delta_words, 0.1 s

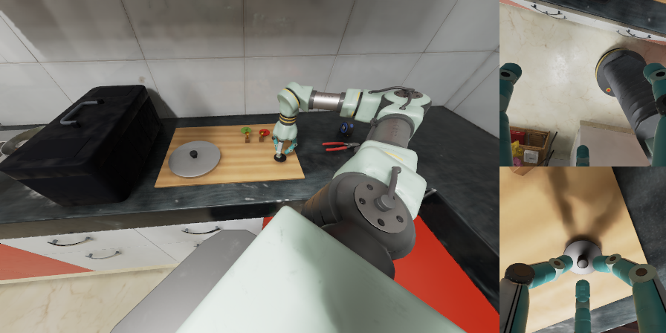R 137 491 526, 0 100 0, 57 0 -82, 27, tips 0 -22 147, 18 11 146, -19 11 147. L -498 110 110, 0 100 0, 67 0 74, 142, tips 0 82 147, 71 -41 147, -71 -41 147. Base. Head -48 48. Camera 545, 0 75 67, 100 0 0

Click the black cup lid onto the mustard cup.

R down 20 tipaway 0 open 1t500500500i500500500m500500500 L right 0 B500500500
